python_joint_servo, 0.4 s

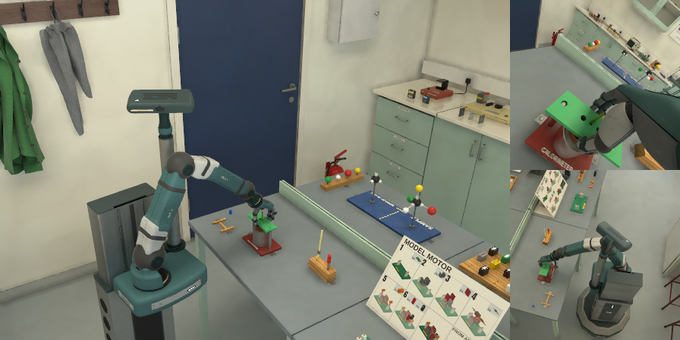R joints -90 20 110 12 11, 35 562 124, -11 1 -99, 14 99 -1, 52, tips 16 10 124, 24 78 126, 7 78 126. Torso joints 584. Base. Camera 1348 -635 1281, -67 59 -46, 65 76 1
arm.servo_j([-1.577, 0.352, 1.929, 0.212, 0.189])
arm.gripper.move(0.052)
arm.move_thumb(0.016, 0.010, 0.124)
arm.move_index(0.024, 0.078, 0.126)
arm.move_middle(0.007, 0.078, 0.126)
torso.move(0.584)
base.move(0.000, 0.000, 0.000)

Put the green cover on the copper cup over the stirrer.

arm.servo_j([-1.579, 0.356, 1.926, 0.210, 0.192])
arm.gripper.move(0.038)
arm.move_thumb(0.018, 0.032, 0.121)
arm.move_index(0.024, 0.068, 0.124)
arm.move_middle(0.007, 0.066, 0.122)
